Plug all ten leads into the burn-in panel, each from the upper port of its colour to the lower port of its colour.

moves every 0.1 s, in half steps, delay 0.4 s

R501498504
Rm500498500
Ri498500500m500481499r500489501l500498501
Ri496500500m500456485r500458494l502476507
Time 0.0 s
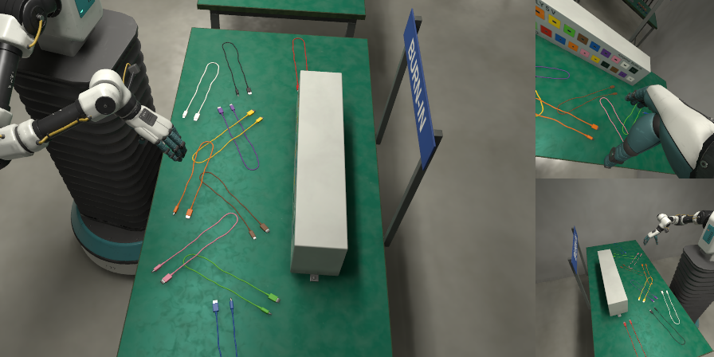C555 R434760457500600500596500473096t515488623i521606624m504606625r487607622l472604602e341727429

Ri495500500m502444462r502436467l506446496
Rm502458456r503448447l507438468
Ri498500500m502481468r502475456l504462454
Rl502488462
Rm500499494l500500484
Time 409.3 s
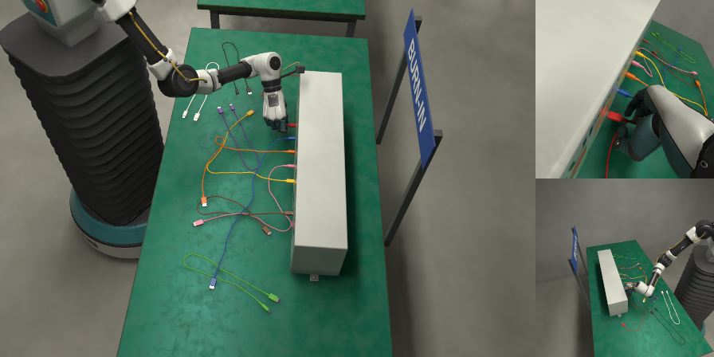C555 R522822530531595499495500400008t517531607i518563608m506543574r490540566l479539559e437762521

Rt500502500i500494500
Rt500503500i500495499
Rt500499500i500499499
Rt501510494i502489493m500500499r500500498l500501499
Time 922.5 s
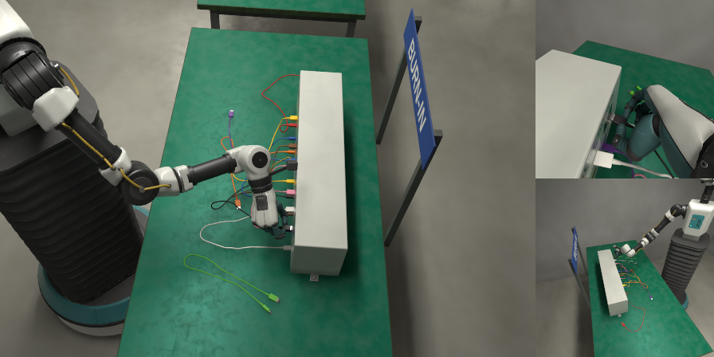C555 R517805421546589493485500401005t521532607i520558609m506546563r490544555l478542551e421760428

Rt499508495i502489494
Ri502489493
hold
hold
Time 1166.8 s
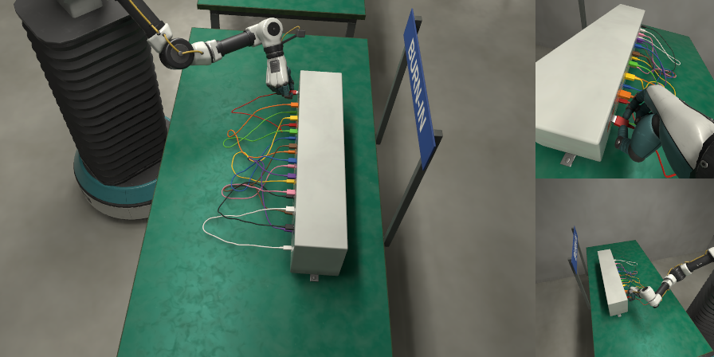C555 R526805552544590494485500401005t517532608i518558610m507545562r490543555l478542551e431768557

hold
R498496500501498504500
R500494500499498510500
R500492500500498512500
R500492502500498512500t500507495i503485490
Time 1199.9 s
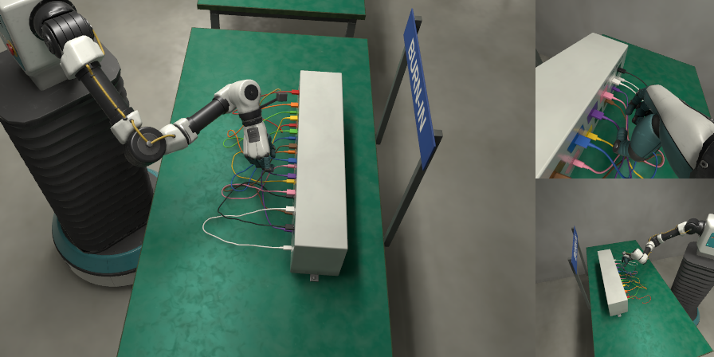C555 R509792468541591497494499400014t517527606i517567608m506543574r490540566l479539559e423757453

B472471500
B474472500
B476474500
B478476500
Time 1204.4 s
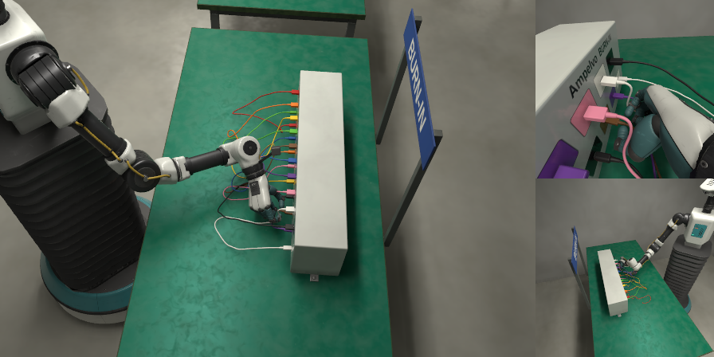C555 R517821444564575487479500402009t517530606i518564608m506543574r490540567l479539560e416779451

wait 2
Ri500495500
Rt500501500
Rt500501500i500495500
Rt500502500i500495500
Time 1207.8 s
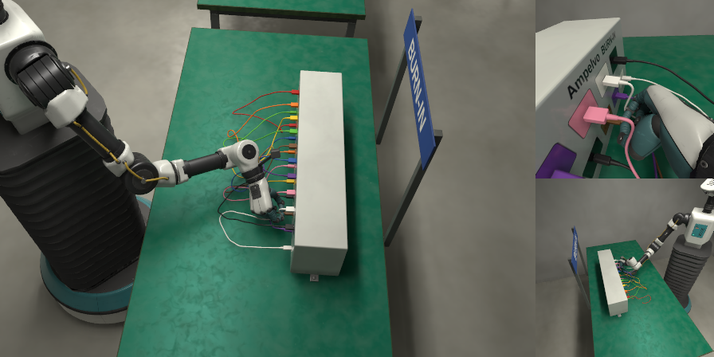C555 R519821443565575491485501401000t516538606i519553609m507545563r490542556l478542551e416779449

R516498498496494499500
R516496498504494501500
R516496500505498503500
R516496502500502502500
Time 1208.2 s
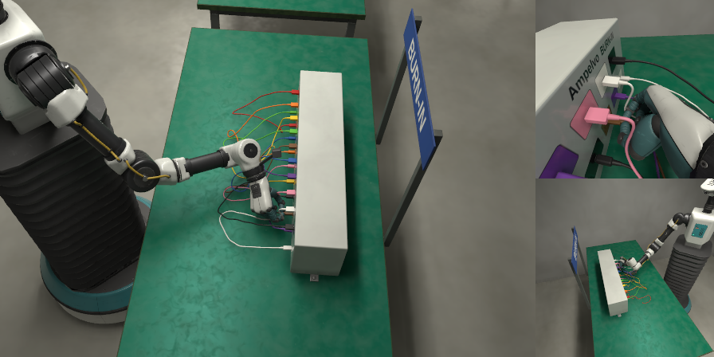C555 R519821443565575488481501402000t516538606i519553609m507545563r490542556l478542551e417778450

hold
hold
R512496500
R508496501
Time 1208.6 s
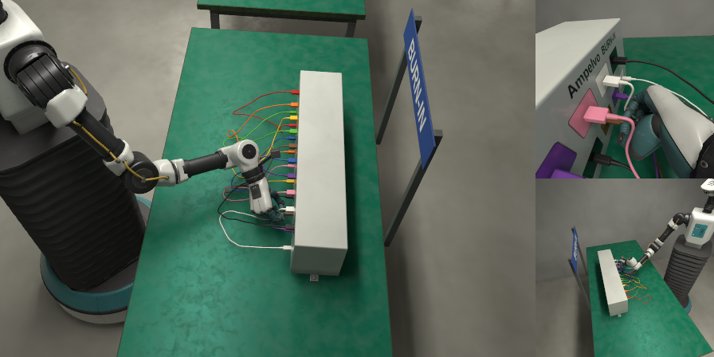C555 R519821443565575490484501401000t516538606i519553609m507545563r490542556l478542551e416779449

R502496500
R500496500
hold
R500496502
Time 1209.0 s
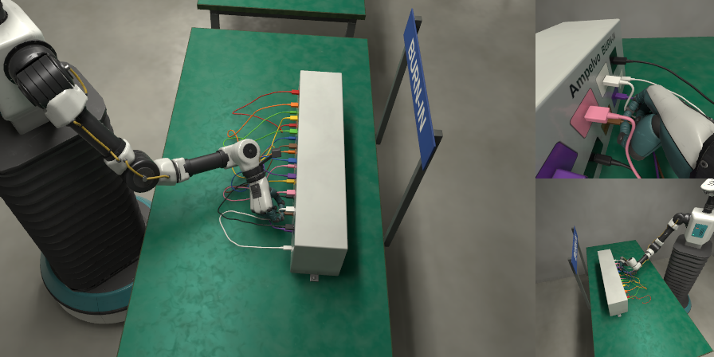C555 R519821443565575489483500401000t516538606i519553609m507545563r490542556l478542551e417779450

hold
hold
Rt504518488i505482486m500500501r500501500
Rt502509494i502493493m500499505r500499502l501499503
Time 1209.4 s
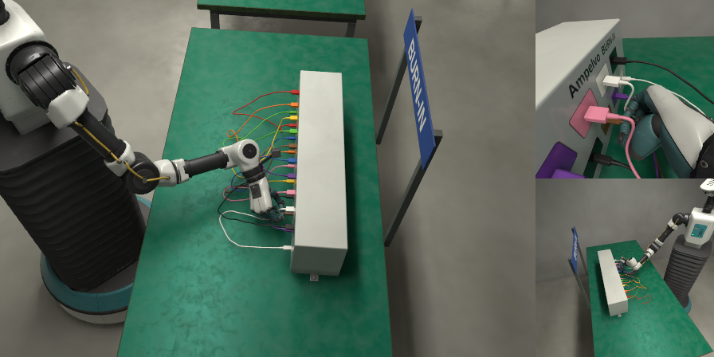C555 R519821443565575489484500401000t516538606i519553609m507545563r490542556l478542551e416779449

Rt501497499i499506498m500498506r500499505l501498507
Rt501492501i499511499m499499509r500498509l501498505
Rt501490502i498512500m499500507l500499503
Rt501491503i498510501m500500502l500500502
Rt501494500i499506500m500500502r500500502l500500502
hold
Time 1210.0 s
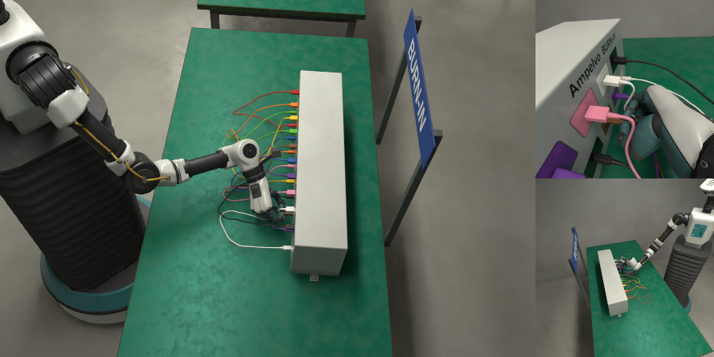C555 R519821443565575489484500401000t517537605i519555607m507543568r490541560l479540555e416779449

Rl500500501
Rt500500499i500499500
Rt500501500
Rt500502500i500498501
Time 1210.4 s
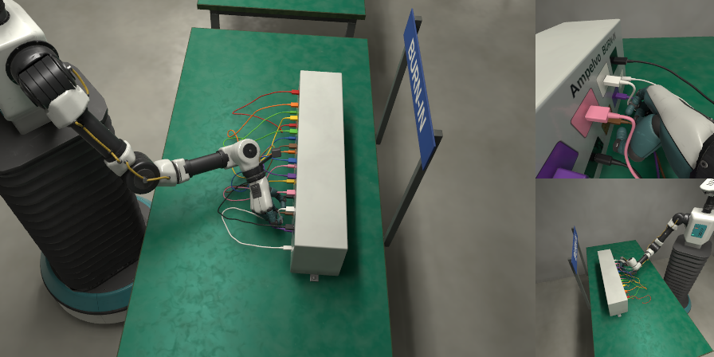C555 R519821443565575489484500401013t518527607i517567608m506543573r490540566l478540558e416779449

Rt500503500i500498501
R496496501i500497501
R486494502500504500500t499502500i500498500
R474488502t499502500i500498500
R464482505500504500500i500499499
R458478504
R458476504500502500500t500499500
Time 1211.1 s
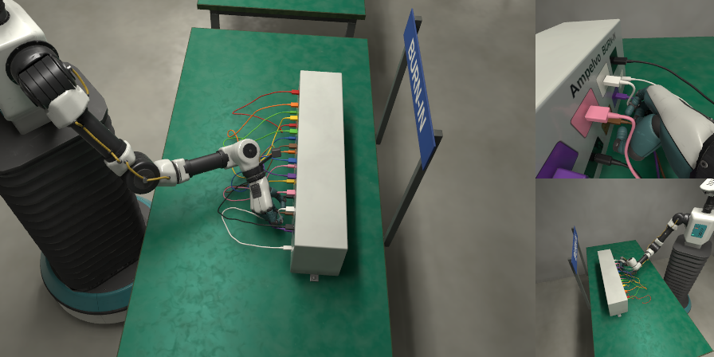C555 R519821443565575489483500401011t518529606i517565608m506543574r490540566l478540559e416779449

R460478502
R474484502
hold
hold
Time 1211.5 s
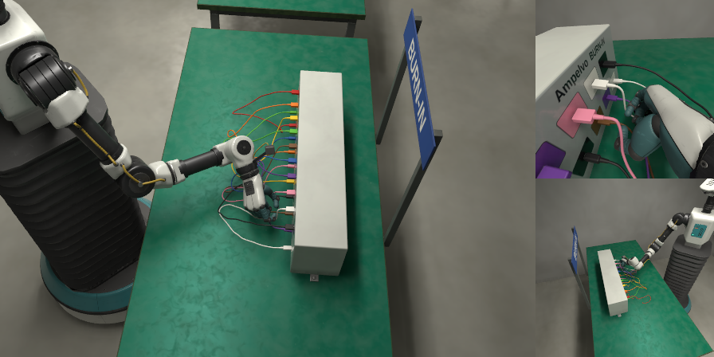C555 R512819444565575487481500402008t517531606i518564608m506543574r490540566l478540559e412780446

hold
hold
R494476501
R490450501t501499500i500501500
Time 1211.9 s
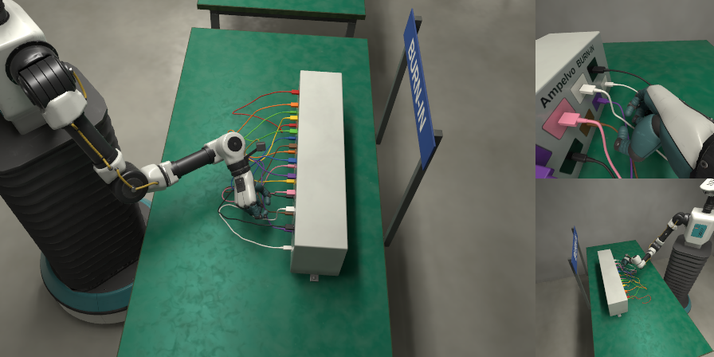C555 R507816444565575487480500402009t517530606i518564608m506543574r490540566l478540559e408781443

R488424498501500504500
R487412492501498510500t500498500i500502500
R495414479503492518500
R505428463504488526500i500502500
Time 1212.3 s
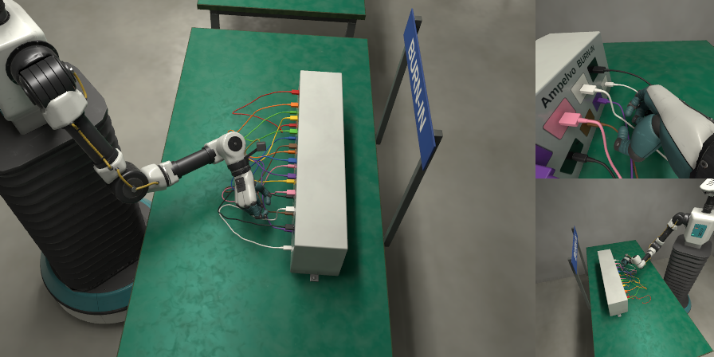C555 R507816444564575487480500402009t517530606i518564608m506543574r490540566l478540559e408781442

R512452444502484530500t500499500
R513470435502484530500
R510482444502488524500
R507486463502492516500
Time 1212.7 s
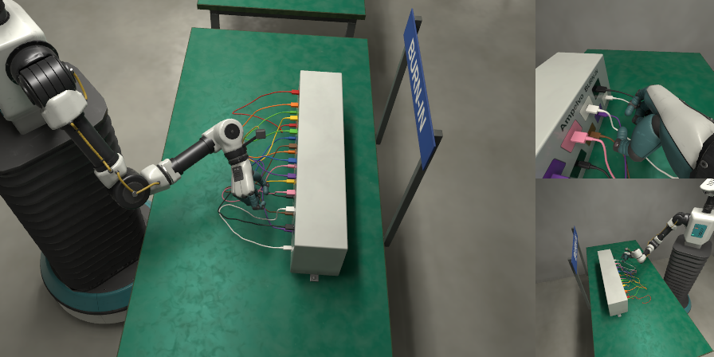C555 R505801443561578489482500402011t518528606i518565608m506543574r490540566l478540559e412777434

R503492481501496508500
hold
hold
hold
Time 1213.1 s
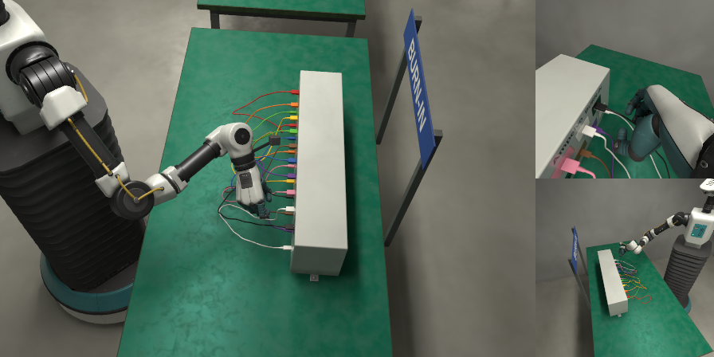C555 R507793431544590496493499400013t517527606i518567608m506543574r490540566l478540559e420761416

hold
hold
R500498500
hold
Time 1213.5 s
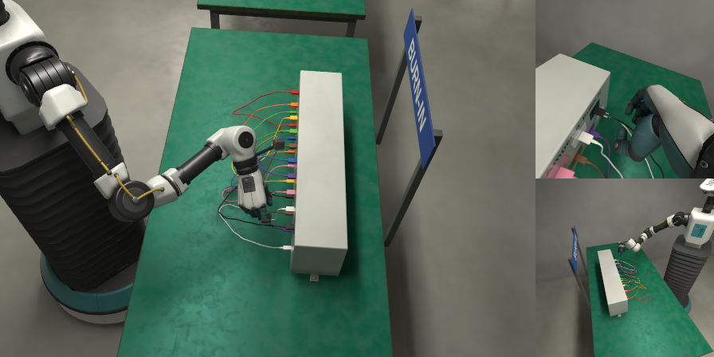C555 R507792428541591498495500400013t517527606i518567608m506543574r490540566l478540559e421757412

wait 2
B502502500
B508509500
B517518500
B526528500
B533536500
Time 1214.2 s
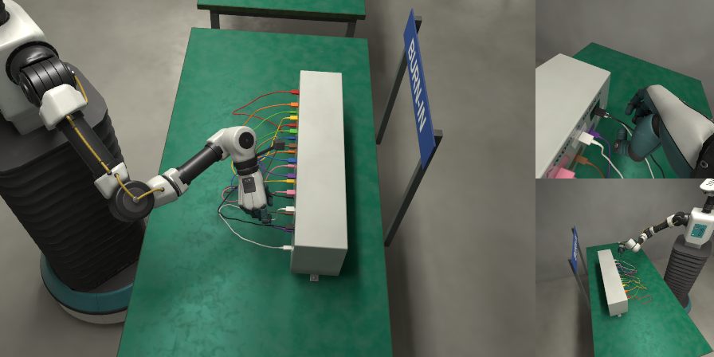C555 R508793428541591498495500400013t517527606i518567608m506543574r490540566l478540559e421757412

B539542500
B542545500
B543547501
B543547501
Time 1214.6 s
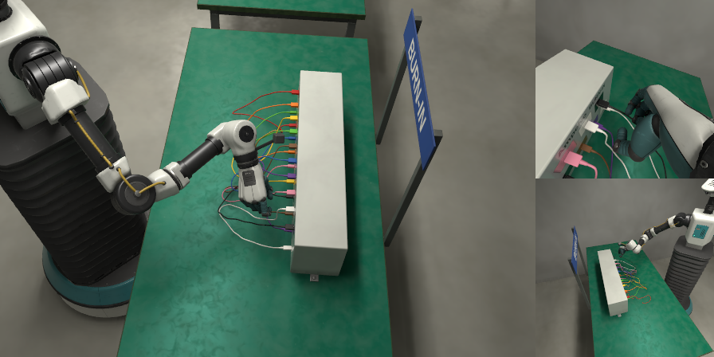C555 R508793436541591498495500400013t517527606i518567608m506543574r490540566l478540559e421757422

B540543500
B536539500
B530532500
B523524500
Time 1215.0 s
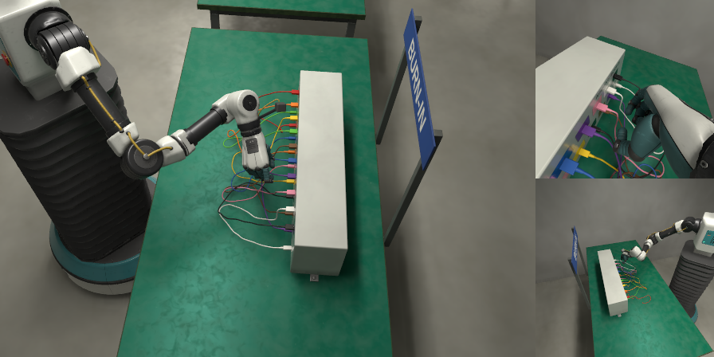C555 R509793464541591498495500400013t517527606i518567608m506543574r490540566l478540559e422757448

B514515500
hold
hold
R495496497
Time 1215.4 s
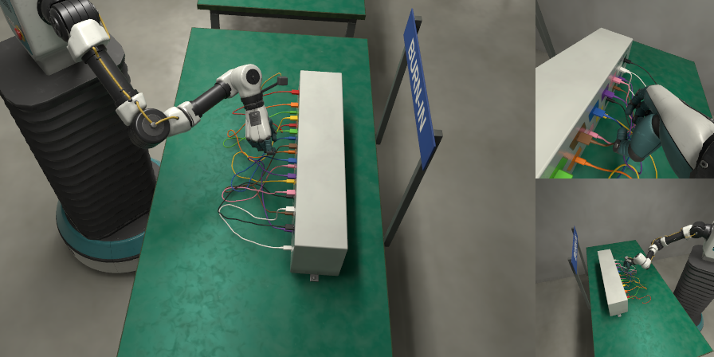C555 R510793485541591497495499400013t517527606i518567608m506543574r490540566l478540559e424757471

hold
hold
hold
hold
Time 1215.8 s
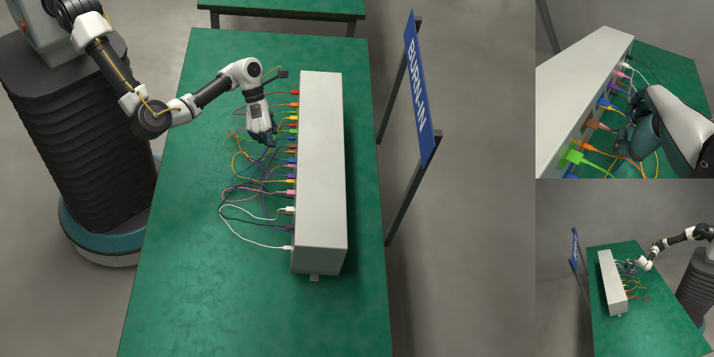C555 R511793492541591497495499400013t517527606i518567608m506543574r490540566l478540559e424756476

hold
hold
R509514505i500499500
R520530511t500501500
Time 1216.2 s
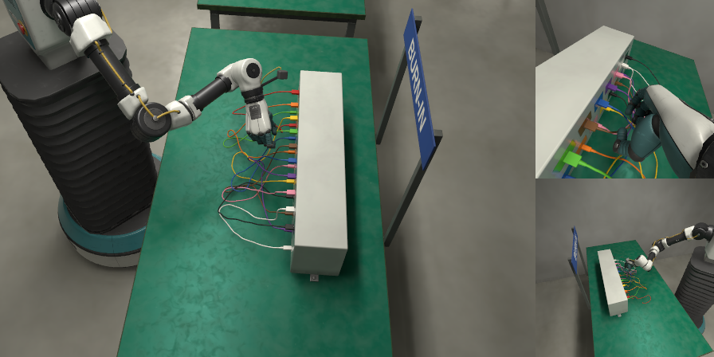C555 R510793492541591498495500400013t517527606i518567608m506543574r490540566l478540559e424757476

R524538515
R522532513500500500500
R511520508
hold
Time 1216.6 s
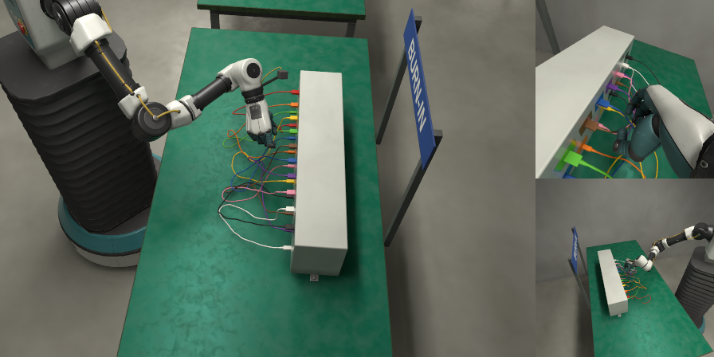C555 R511794492541591498495500400013t517527606i518567608m506543574r490540566l478540559e424758478

hold
hold
hold
hold
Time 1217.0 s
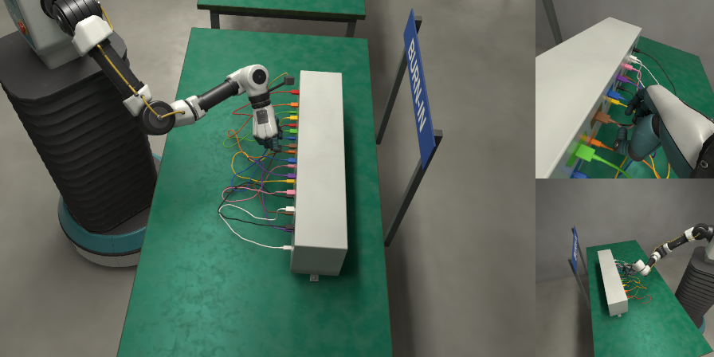C555 R516801494540591498495500400012t517528606i518566608m506543574r490540566l478540559e424766488

R498494502
hold
hold
hold
Rt500504500i500495500
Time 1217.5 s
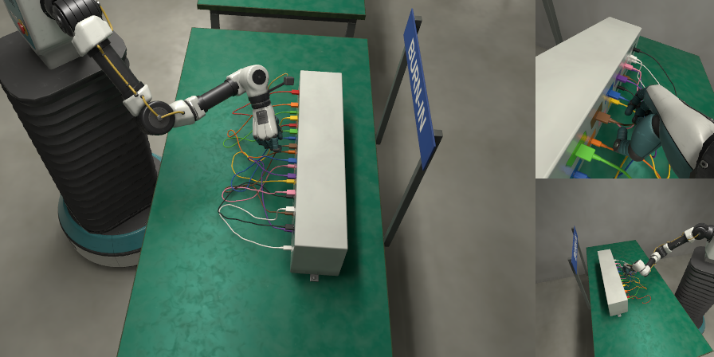C555 R516801494541591498495500400012t517528606i518566608m506543574r490540566l478540559e424766488

hold
Ri500495500
Rt500502500i501495500
Rt500502500i501495500
Rt500498500i501495500
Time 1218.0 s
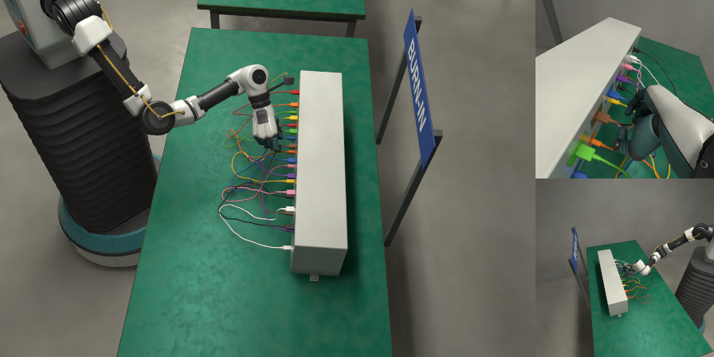C555 R516801494541591498495500400009t517530606i518564608m506543574r490540566l478540559e424766488

Rt500496500i500495500
Ri500495500
Rt500498500i500495499
Rt501506498i501496497m500500499r500500499l501500500
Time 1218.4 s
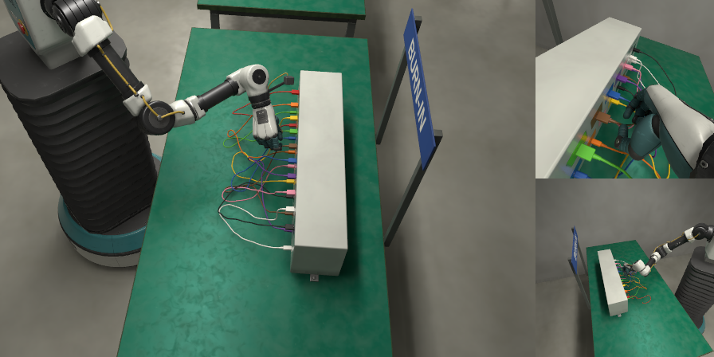C555 R516801494541591498495500400003t517533606i519558608m506543574r490540566l478540559e424766488

Rt500505500i500497499m500500501r501500500l501499501
Rm500500501r501500500
Rt500504501r500500501
Rt500504500r499500500
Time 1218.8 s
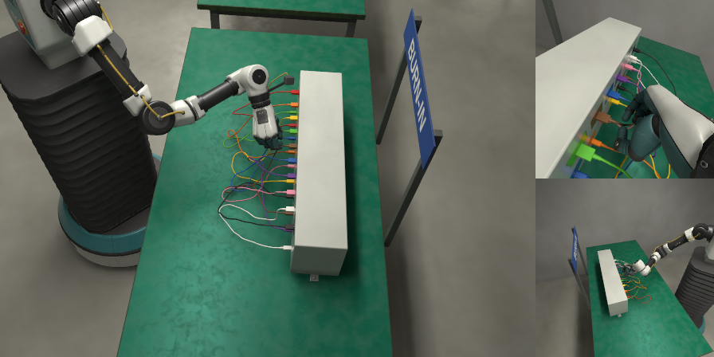C555 R516801494541591498495500400004t517529606i519553608m506543574r490540566l478540559e424766488

Rt500494500i498514500
hold
hold
hold
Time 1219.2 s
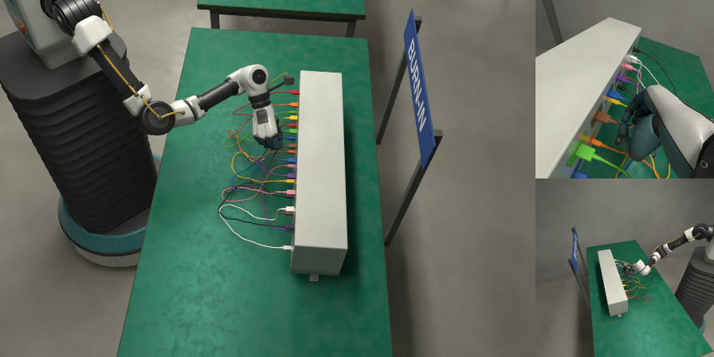C555 R516801494541591498495500400000t518535607i519551607m506543574r491540566l479539560e424766488

hold
hold
R506500501501500504500
R516508500501500510500
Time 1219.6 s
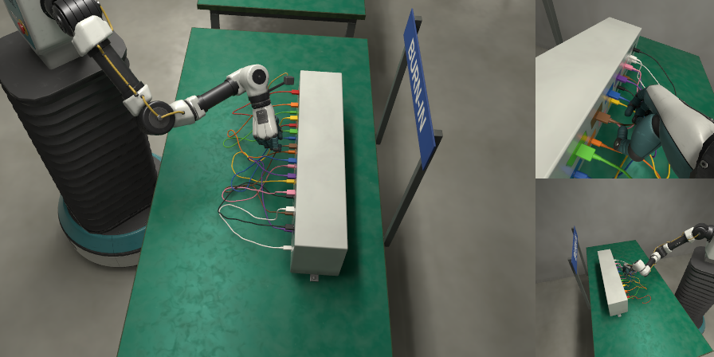C555 R516801494541591498495500400010t518529606i518565608m506543575r490540566l479539560e424766488

R522514501500500514500
R524514500500500514500
R516510502500500512500
R506502501
hold
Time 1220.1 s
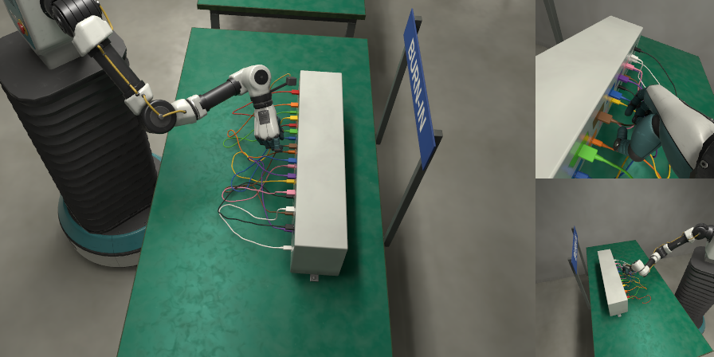C555 R517802494538593498495500400010t518529606i517565608m506543575r490540566l479539560e425766490

hold
hold
R498496500
R498496500500502500500
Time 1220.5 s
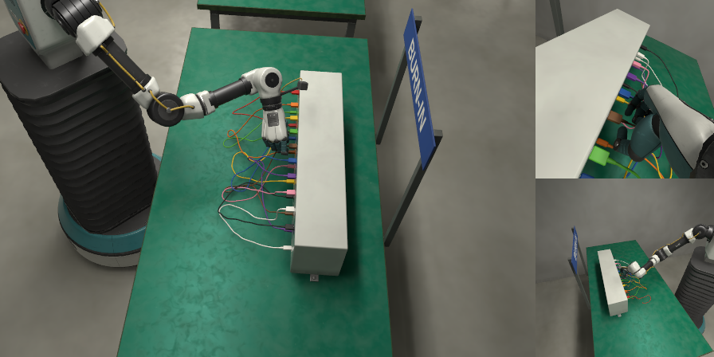C555 R521804494530595498495500400010t518529606i517565608m506543575r490540566l479539560e430766497

R496496501500506500500
R496496501500510500500
R496496501500512498500
R498496500500508498500
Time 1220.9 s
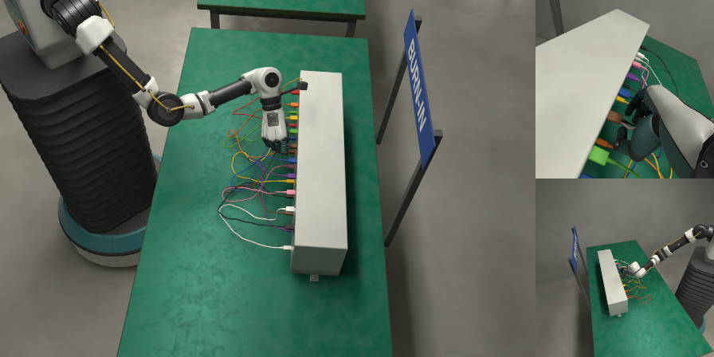C555 R520804494530595498495500400010t518529606i517565608m506543575r490540566l479539560e430767497

R496496501500504500500
hold
hold
Rt500505500i501495500
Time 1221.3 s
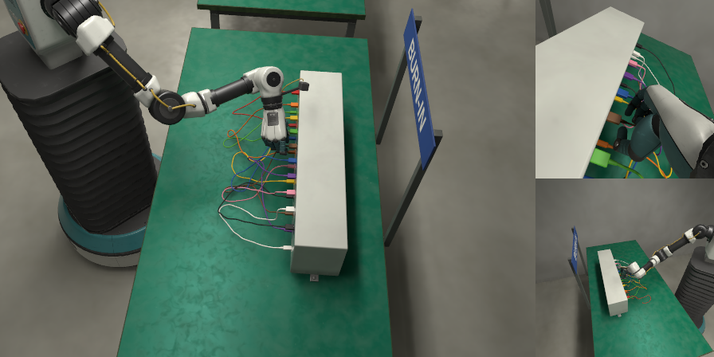C555 R520804494531595496488500401010t518529606i517565608m506543575r490540566l479539560e430767499

hold
hold
Rt500502500i500495500
Ri500495500
Rt500497500i500495500
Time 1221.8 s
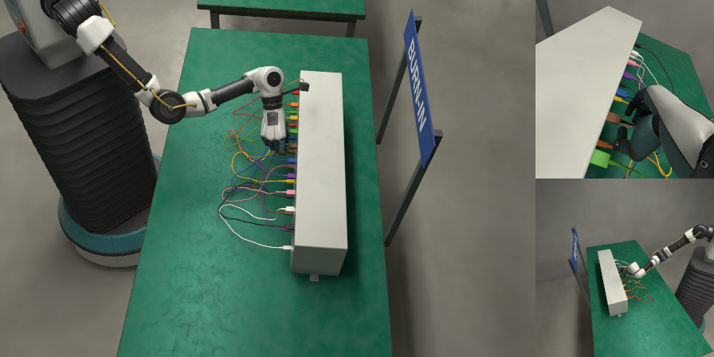C555 R520804494530595496487500401009t518529606i518564608m506543575r490540566l479539560e431767500

Rt500496500i501495500
Ri501495500
Rt500502499i500499499
Rt501510496i501494495m500500498r500500498l500501498
